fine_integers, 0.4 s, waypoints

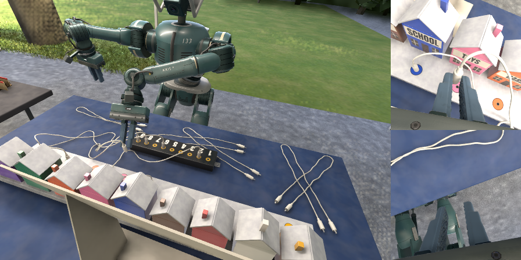R 332 -294 175, -18 2 -98, -16 -99 1, 24. L 663 50 158, 67 14 -73, 20 -98 0, 11. Base. Camera 1063 365 597, -77 -19 -62, -29 96 7
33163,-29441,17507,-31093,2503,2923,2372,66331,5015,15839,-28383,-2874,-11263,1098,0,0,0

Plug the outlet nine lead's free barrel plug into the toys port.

33188,-29418,17518,-31083,2504,2932,2372,68524,4588,9502,-25021,-6690,-13100,49,9,25,1
